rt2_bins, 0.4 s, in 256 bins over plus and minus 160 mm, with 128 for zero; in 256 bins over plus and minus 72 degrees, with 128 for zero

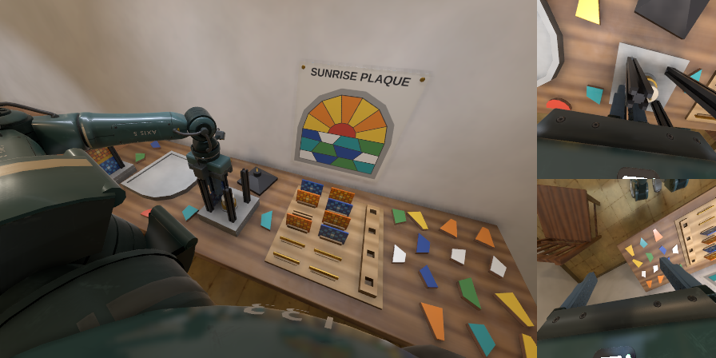R 373 -304 393, 0 0 -100, 0 100 0, 110. L 327 442 86, 0 0 -100, 21 -98 0, 8. Base. Head 39 42. Camera 94 52 516, 57 46 -67, 63 -78 0

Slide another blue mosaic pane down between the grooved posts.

0 128 128 128 128 128 128 0 128 128 136 128 128 128 221 128 128 128 128 128
